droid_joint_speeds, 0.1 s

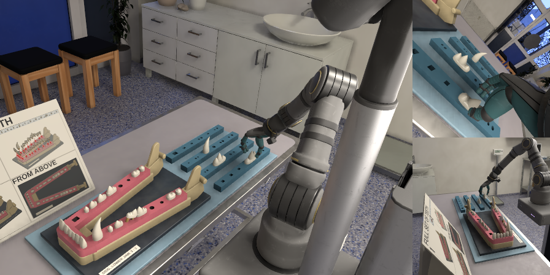R joints 83 31 27 110 41 29 -96, 362 -322 875, 0 -1 -100, 100 0 0, 33, tips 13 17 104, 20 62 105, 6 62 105. Torso joints 535. Base. Camera -155 629 1608, 51 -67 -54, -77 -63 7

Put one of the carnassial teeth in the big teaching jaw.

[0.02, 0.15, 0.03, -0.04, -0.01, -0.10, -0.07, 0.64, -0.003, 0.028, 0.000, 0.000, -0.034, 0.000, 0.000, -0.031, 0.000, -0.001, 0.000, 0.000, 0.00]
